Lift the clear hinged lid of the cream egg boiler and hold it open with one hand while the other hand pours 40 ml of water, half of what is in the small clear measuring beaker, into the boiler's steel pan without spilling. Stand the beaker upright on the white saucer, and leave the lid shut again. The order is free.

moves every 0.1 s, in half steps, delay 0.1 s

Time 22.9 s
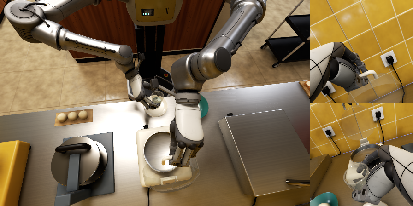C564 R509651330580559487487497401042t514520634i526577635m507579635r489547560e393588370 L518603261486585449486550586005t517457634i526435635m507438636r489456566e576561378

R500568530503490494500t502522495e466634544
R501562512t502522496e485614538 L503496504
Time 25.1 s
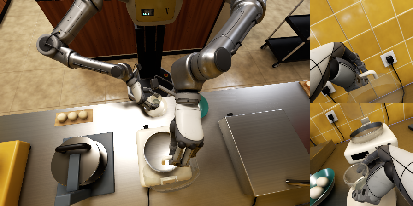C564 R509674338583555496495500400042t514520634i526577635m507579635r489547560e385630385 L518603261485585449486549586005t517457634i526435635m507438635r489456566e576561378

R501514504t502523495e505522509
R502508502t502523495
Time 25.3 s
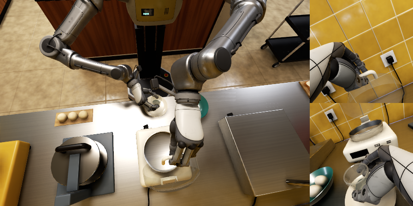C564 R509677338583555496495500400042t514520634i526577635m507579635r489547560e385633387 L518603261485585449486549586005t517457634i526435635m507438635r489456566e576561378

Rt502522495
Rt501511498i499495499m500495499 L500498514
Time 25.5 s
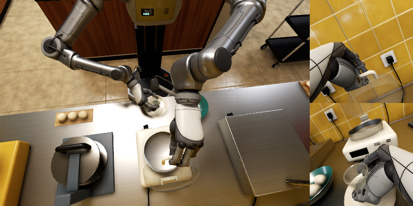C564 R509677338583555496495500400042t514520634i526577635m507579635r489547560e386635388 L518603261485585449486549586005t517457634i526435635m507438635r489456566e576561378

Rt500499500i500499500m500499500 L499504528
Ri500501500m500501500 L496512546
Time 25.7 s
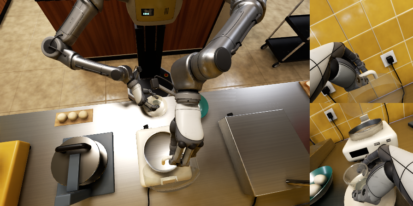C564 R509677338583555496495500400042t514520634i526578635m507579635r489547560e386635388 L518603262485585449486549586005t517457634i526435635m507438636r489456566e576561378

L492522562
Rt500501500i500501500m500501500 L491532571498500500500
